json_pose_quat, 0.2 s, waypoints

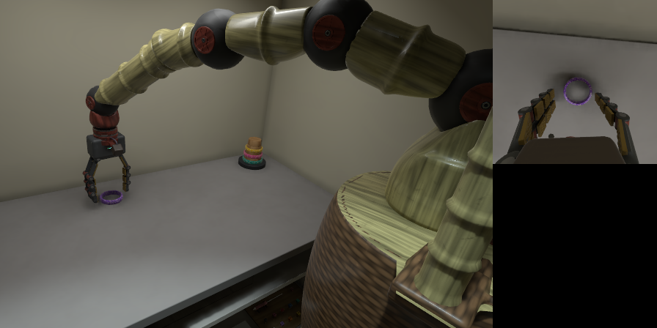R 815 214 898, 0 1 -100, 0 -100 -1, 87. Base. Camera -41 551 1432, 61 -67 -43, -69 -71 11
{"arm": {"position": [0.815, 0.214, 0.898], "rotation": [0.003, -1.000, 0.002, 0.001], "gripper": 0.087}, "base": [0.000, 0.000, 0.000]}

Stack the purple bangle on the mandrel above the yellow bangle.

{"arm": {"position": [0.818, 0.212, 0.897], "rotation": [0.004, -1.000, 0.002, 0.001]}}
